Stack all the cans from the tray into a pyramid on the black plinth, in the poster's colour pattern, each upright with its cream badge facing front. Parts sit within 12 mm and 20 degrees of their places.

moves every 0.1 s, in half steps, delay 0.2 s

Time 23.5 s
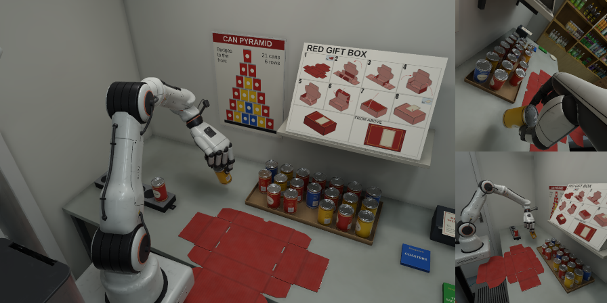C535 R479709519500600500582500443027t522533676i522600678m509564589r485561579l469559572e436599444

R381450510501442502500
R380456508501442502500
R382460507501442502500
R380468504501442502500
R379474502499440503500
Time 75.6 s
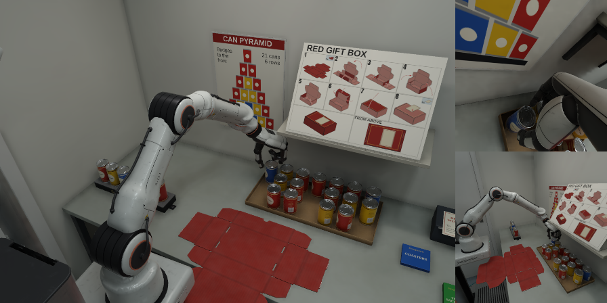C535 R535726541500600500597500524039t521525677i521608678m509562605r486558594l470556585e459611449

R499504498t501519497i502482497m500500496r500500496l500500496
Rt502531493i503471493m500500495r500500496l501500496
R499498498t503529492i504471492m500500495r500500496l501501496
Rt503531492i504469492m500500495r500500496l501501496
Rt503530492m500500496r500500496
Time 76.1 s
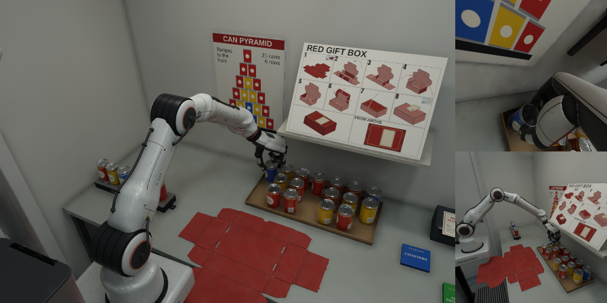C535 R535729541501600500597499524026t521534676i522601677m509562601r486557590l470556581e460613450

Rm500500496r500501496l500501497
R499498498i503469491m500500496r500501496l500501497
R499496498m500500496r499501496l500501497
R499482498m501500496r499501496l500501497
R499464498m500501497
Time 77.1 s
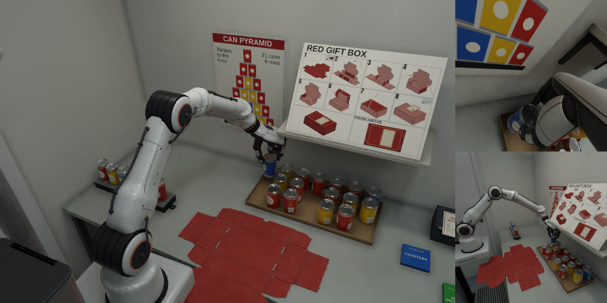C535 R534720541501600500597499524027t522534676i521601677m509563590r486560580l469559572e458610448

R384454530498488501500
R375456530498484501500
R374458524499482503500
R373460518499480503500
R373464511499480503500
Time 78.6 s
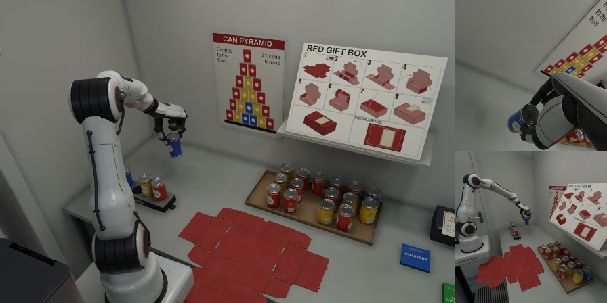C535 R433692547502600501571498571027t520534676i522601678m509564589r485561579l469559572e423588426

R381500444497468504500
R388506440497466504500
R410518450497468504500
R435528460499472503500
R467544478500476504500
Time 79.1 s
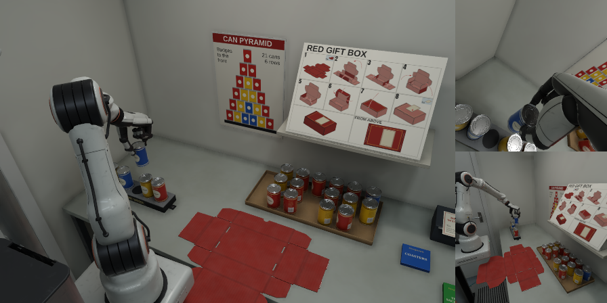C535 R401692533502600501547498588027t520534676i522601678m509564589r485561579l469559572e419584414

R491560491498480505500
R501580497497488504500
R502588499t504529492
R503574496
R503548496
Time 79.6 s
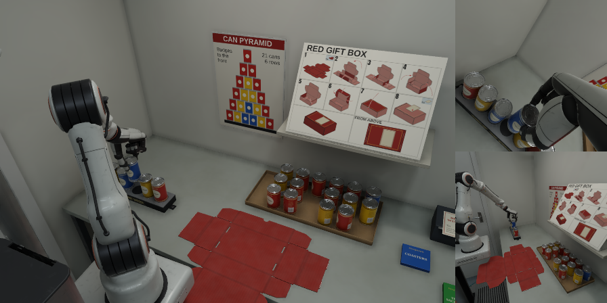C535 R394708529501600500531500595027t520534676i522601678m509564589r485561579l469559572e417585415

R503520496
hold
hold
R502498499
hold
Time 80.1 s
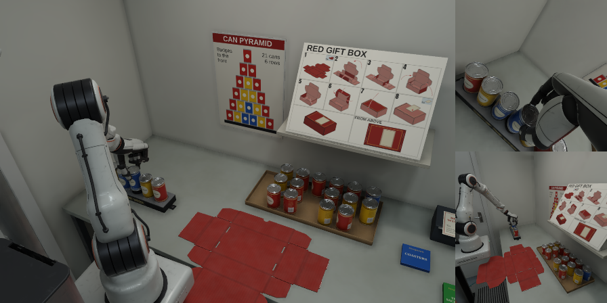C535 R394717529500600500532500595027t521533676i522601678m509564589r485561579l469559572e415587421

hold
hold
R504498498
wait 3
R499506498
R500514500
R500518500
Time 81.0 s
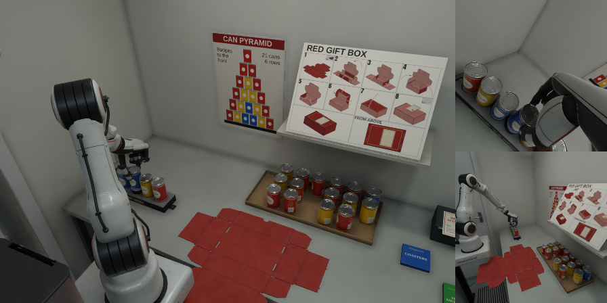C535 R394718529500600500532500595027t521533676i522601678m509564589r485561579l469559572e415587422

R502514499
R501512497
R501508497
hold
hold
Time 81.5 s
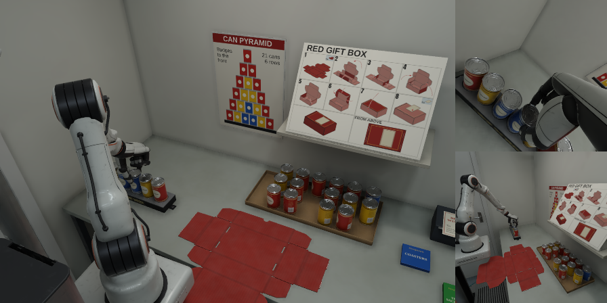C535 R394722530500600500532500595027t521533676i522601678m509564589r485561579l469559572e414589425

R502500499t502523495i502477495
R502502499t501508499i501492499
Rt500499500i500501500
Rt500499500
Rt500499500i500502500
R501498497t500499500i500502500
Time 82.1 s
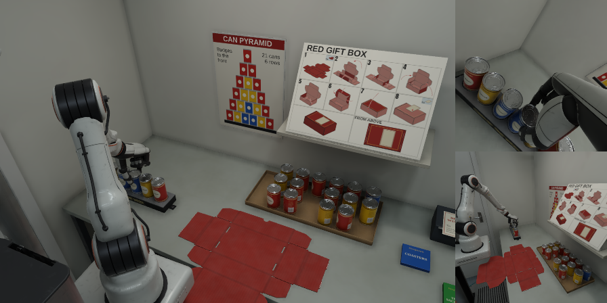C535 R394723530500600500532500595030t521531677i521602678m509564589r485561579l469559572e414589425

R501484497t500494500i500506500m500499503r500499502l500499502
R505466497t500491500i500507500m500499508r500500505
R522450494t500494500i500505500m500499508r500497508l501497507
R543440488i500501500m500500509r500499504l501499504
R574436483m500500508r501496506l501498507
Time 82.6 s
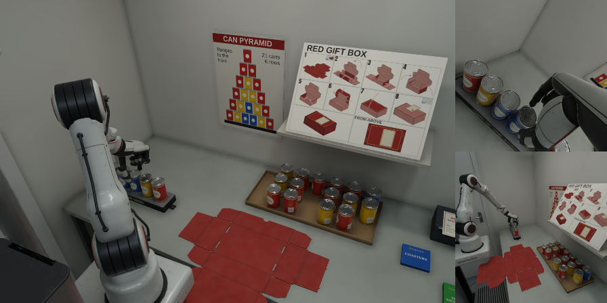C535 R394720530500600500532500595039t521526677i521608678m509563592r485561582l468558574e415588423

R600438477m500499507r500498506l501499506
R616444470r500499506
R620452468r500500503
R621460465500502500500r500500502l501500501
R620468463501504502500
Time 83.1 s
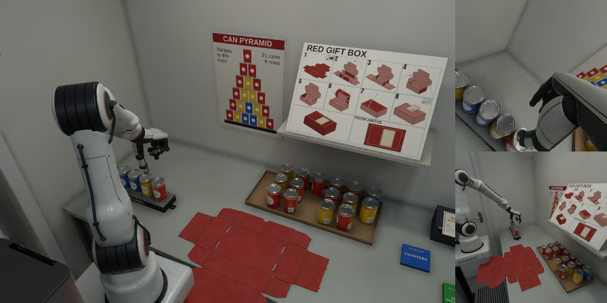C535 R419703524500600501531500595041t521523677i521609678m509562605r486557593l469555584e423582407

R623474460501508502500
R624478459499510503500
R621484456500510504500
R622488454503512505500
R620494450503514505500
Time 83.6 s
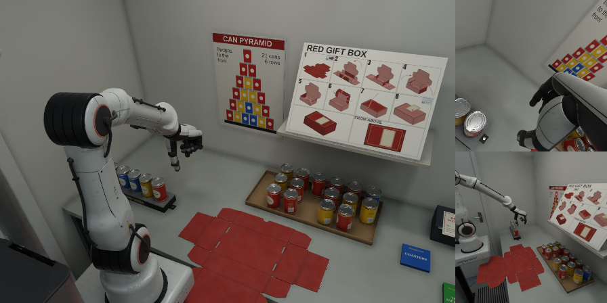C535 R452695514496600502537500593041t521523677i521609678m509562605r486557594l470555584e426581393

R621498447503514505500
R623506446503516505500
R623512446503518505500
R621518447503518505500
R624522448503518507500
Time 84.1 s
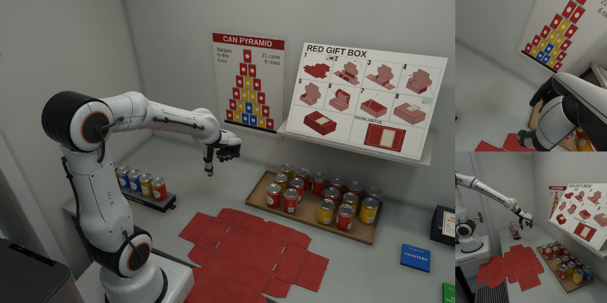C535 R481694502490599507548499588041t521523677i521609678m509562605r486557594l470555584e426581392

R621526452503518507500
R621526456505518506500
R622528458505518506500
R623528460505520506500
R624528463507520506500
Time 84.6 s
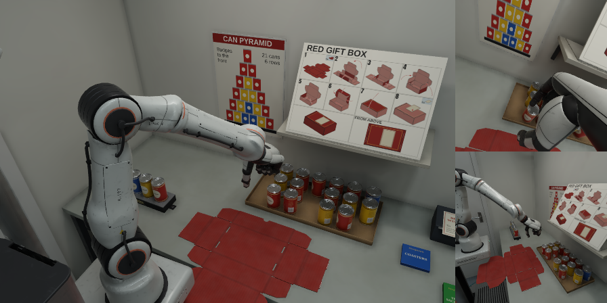C535 R517700488483597514563500578041t521523677i521609678m509562605r486557594l470555584e439582400

R623526466507520506500
R623526471507520506500
R624526472509522505500
R626526476509522505500
R626526481509522505500
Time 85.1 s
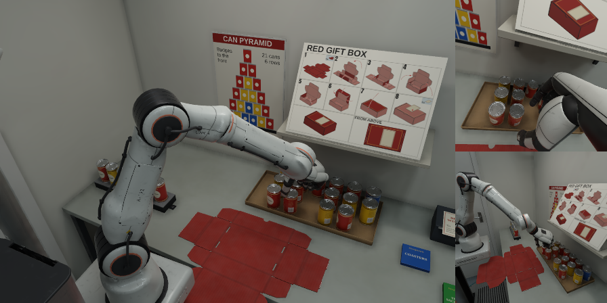C535 R551707479478595524576500565041t521523677i521609678m509562605r486557594l470555584e462590406

R626526485511520504500
R622526487511520504500
R617522491510520502500
R609520497510520502500
R604520500509518500500
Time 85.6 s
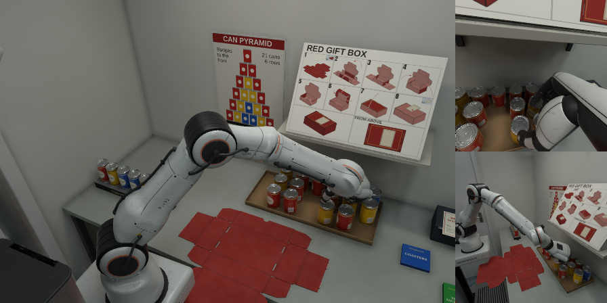C535 R586714474477590537586501551041t521523677i521609678m509562605r486557594l470555584e485606407

R595518504509518500500
R580514506506516499500
R563512508505512497500
R544508508505508497500
R523504507
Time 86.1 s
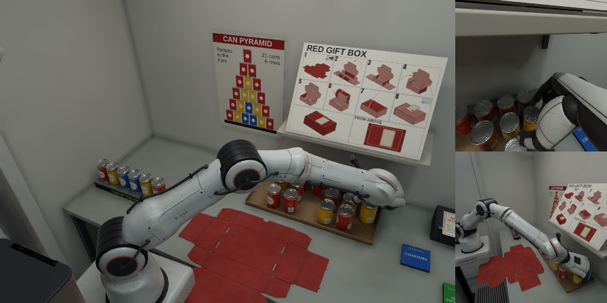C535 R612719474480587546592501538041t521523677i521609678m509562605r486557594l470555584e501625407

R507500506501504497500
R498500505
hold
hold
hold
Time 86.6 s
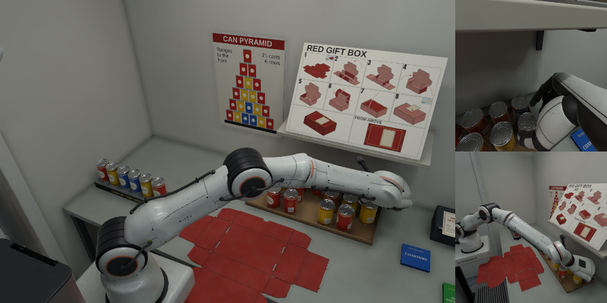C535 R617720475482586548594499535041t521523677i521609678m509562605r486557594l470555584e504632408

hold
R496496500
R494496501
hold
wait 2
R499506498
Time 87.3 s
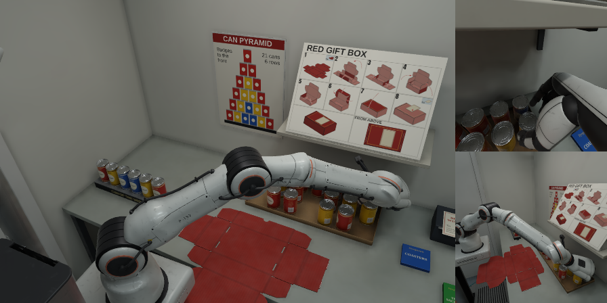C535 R617720476483586548594499535041t521523677i521609678m509562605r486557594l470555584e504631408

R498516496
R498526496
R496528497t500504500i500498500
R497530499t500510500i500492500
R497526499t500502500i500499500
R497516499t501509499i501492499m500500499r500500498l500500499
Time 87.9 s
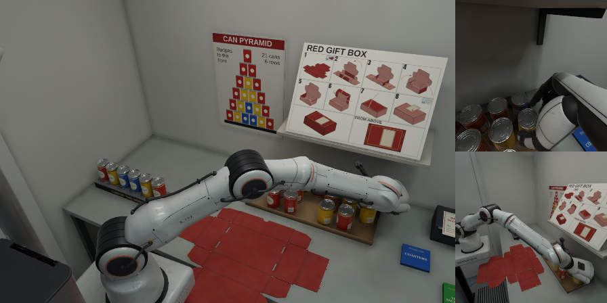C535 R617724475482586548594499535041t521523677i521609678m509562605r486557594l470555584e505634408

R497504499500500500500t500502500i500498500m500500501r500501500l500500501
Rt500504500i499496500r500500501
Rt500507499i500494499m499500500r500501500l501500500
Rt502519496i502482496m500500496r500500496l501500496
Rt503530492i504471492m500499495
Rt503530492i504471492m500500495r500500496l501501496
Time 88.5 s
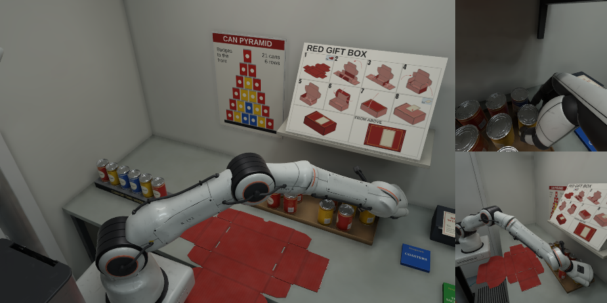C535 R617729475482586548594500535030t521531677i521603678m509561605r486557594l470555585e506636408

Rt503532491i504469491m500500495r500500496l501501496
Rm500500495r500500496
Rm500500496r500501496l500501497
Rm500500496r500501496l500501497
R497494499m500500496r500501496l500501497
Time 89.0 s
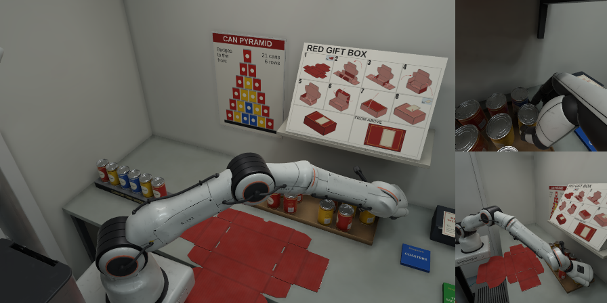C535 R617729475482586548594500535026t521534676i522601677m509561597r486557587l470556578e506636408

Rm500501496r499501496l500501497
hold
Rm500502498r499502498l500501498
hold
R497488499
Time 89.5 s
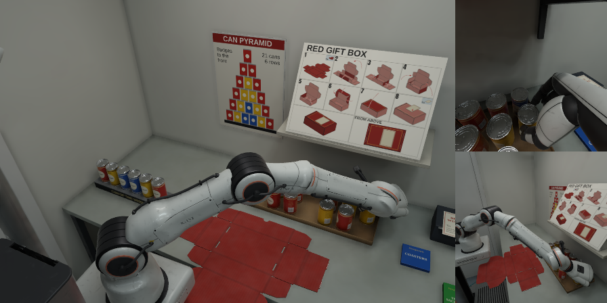C535 R617729475482586548594500535027t521534676i521601677m509563590r486559581l469559573e506636408

R496472497m500501499r500502499
R494456492
R490444483
R482452471
R474472455
R464492437
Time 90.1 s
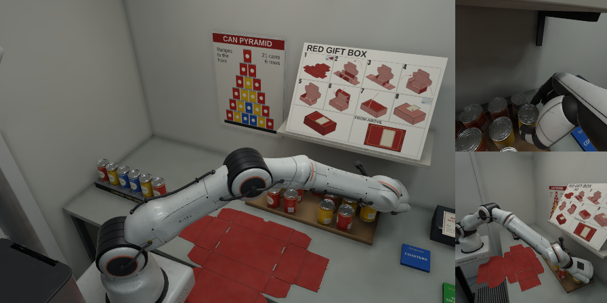C535 R616722474483586548594499535028t521534676i521601677m509564589r486561580l469559572e504630407

R452496417
R448496418
R452496436
R441498464499490503500
R415496485499478503500
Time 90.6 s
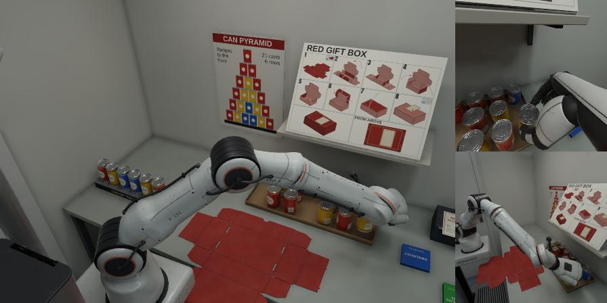C535 R606718456484586548594498534028t521534676i521601677m509564589r486561580l469559572e497617399

R393490502499468503500
R378482518501458502500t502531491
R375478530501452502500
R375474539499448503500
R377472545500448504500
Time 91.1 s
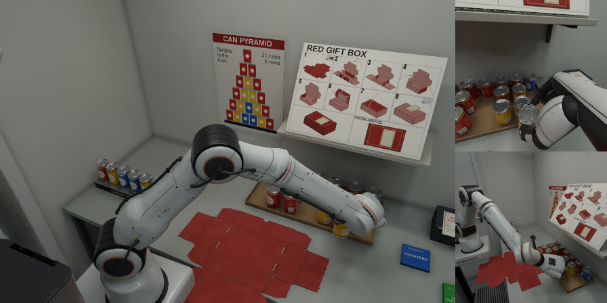C535 R586717452476586544587499549028t521534676i521601677m509564589r486561580l469559572e488606396

R376472547500448504500
R377472549502450504500
R376470552502450504500
R376470552500450504500
R376470552500450504500
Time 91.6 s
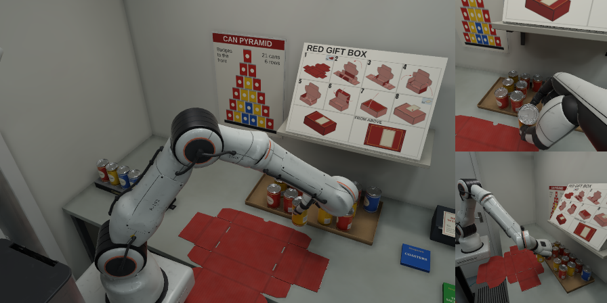C535 R548710464459587527553499585028t521534676i521601677m509564589r486561580l469559572e478599400

R374470553501450506500
R375472554502452504500
R373474555502454504500
R373474555500454504500
R375474554500456504500
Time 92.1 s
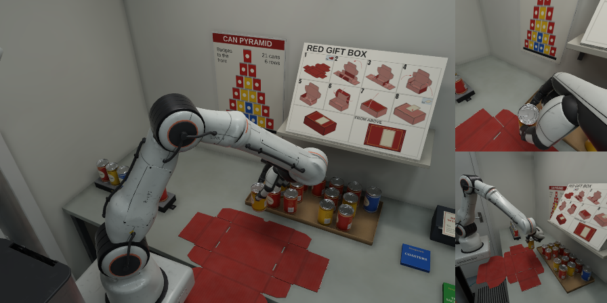C535 R515703477451587506511499599028t521534676i521601677m509564589r486561580l469559572e468593408

R373474555500458504500
R373476555502458504500
R374478557502460504500
R373478558502462504500
R374480557501466502500
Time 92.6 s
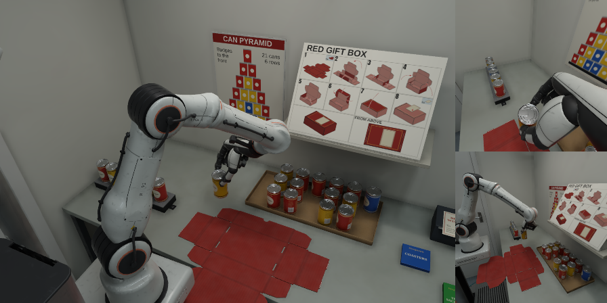C535 R481697491453587485470500595028t521534676i521601677m509564589r486561580l469559572e457590415

R374482557501468502500
R373484558502468504500
R373486558502472504500
R373490558501474502500
R375492559501478502500
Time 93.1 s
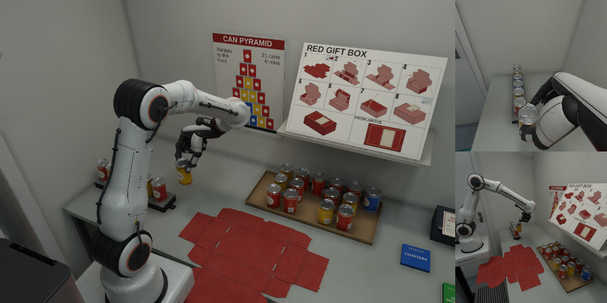C535 R448693506460587470440500580028t521534676i521601677m509564589r486561580l469559572e448591425

R375496559502482504500
R375500559502488504500
R377502558504494503500
R377502558504498503500
R379502557
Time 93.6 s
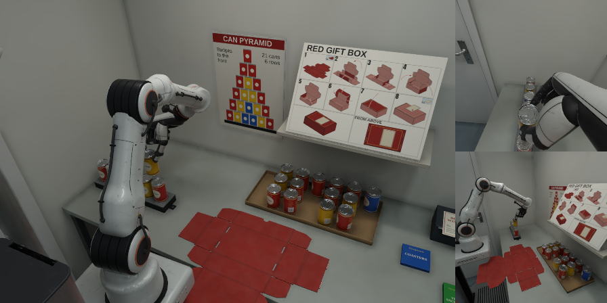C535 R414692521467586461425501566028t521534676i521601677m509564589r486561580l469559572e439595438

R383504557503502501500
R394504552
R417502539
R446500526
R471500514
